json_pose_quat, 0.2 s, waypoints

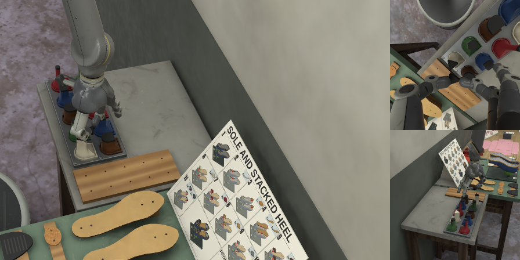R 503 -185 125, -2 -4 -100, 59 81 -5, 17, tips 0 -22 158, 30 94 176, 0 19 160, -30 97 176. Base. Camera 401 -1342 1437, 22 64 -74, 97 -20 12
{"arm": {"position": [0.503, -0.185, 0.125], "rotation": [0.002, -0.311, -0.950, 0.024], "gripper": 0.017, "thumb": [0.000, -0.022, 0.158], "index": [0.030, 0.094, 0.176], "middle": [0.000, 0.019, 0.160], "ring": [-0.030, 0.097, 0.176]}, "base": [0.000, 0.000, 0.000]}

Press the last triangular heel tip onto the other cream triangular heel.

{"arm": {"position": [0.511, -0.085, 0.136], "rotation": [0.009, -0.254, -0.966, 0.035], "gripper": 0.003, "thumb": [0.000, -0.017, 0.155], "index": [0.030, 0.095, 0.176], "middle": [0.000, 0.013, 0.157]}}
